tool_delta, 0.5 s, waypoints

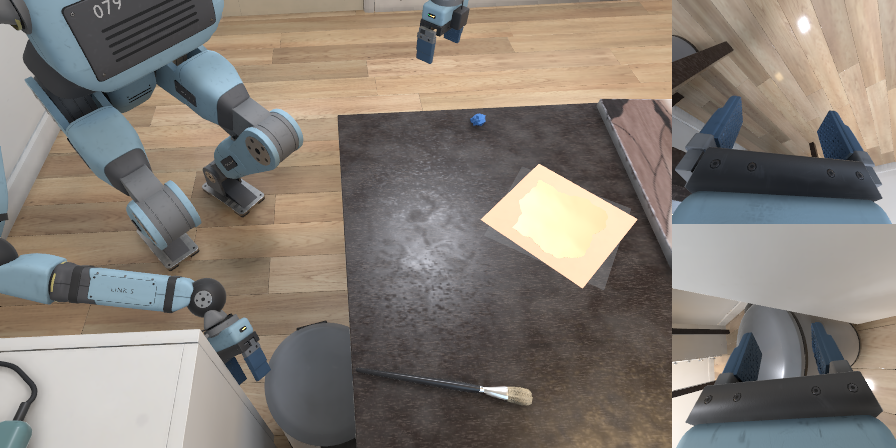R -197 864 271, 47 53 -71, -76 64 -2, 63. L 212 559 898, 0 100 0, 68 0 73, 94. Camera 1276, -2 81 59, 100 3 0

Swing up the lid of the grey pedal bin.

R476503525500499500500 L500500500
